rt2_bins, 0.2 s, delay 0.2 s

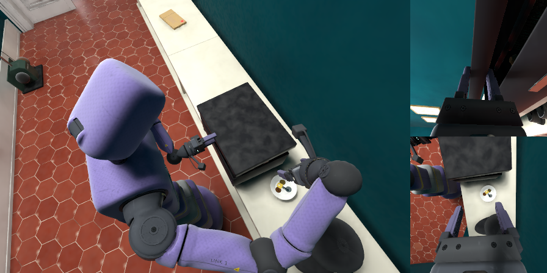R 419 -151 756, 4 43 -90, 100 0 5, 61. L 294 123 560, 100 2 2, 2 -2 -100, 29. Camera 190 -235 1296, 9 46 -88, 91 -40 -12

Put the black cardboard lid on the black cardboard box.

0 128 128 128 128 128 128 27 128 128 123 126 133 128 254
